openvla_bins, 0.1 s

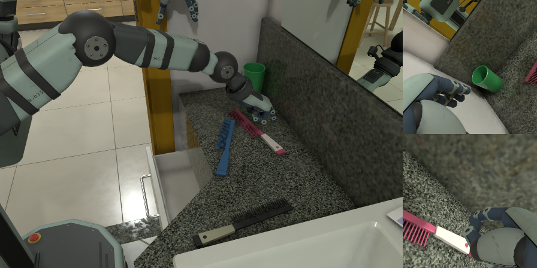R 142 -26 821, 0 78 63, 100 -6 8, 0, tips 27 65 79, 24 92 102, 5 34 54, -8 32 49. L -65 -309 834, -1 78 63, -96 17 -21, 81, tips 13 10 103, 18 -89 104, 3 -89 105, -11 -90 102. Camera 1362, 0 -78 -63

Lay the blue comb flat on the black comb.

128 128 128 128 128 128 0 127 118 136 127 127 129 128 128 136 128 128 128 128 128 128 128 128 128 255 128 128 128 128 128 128 128 128 128 128 128 128
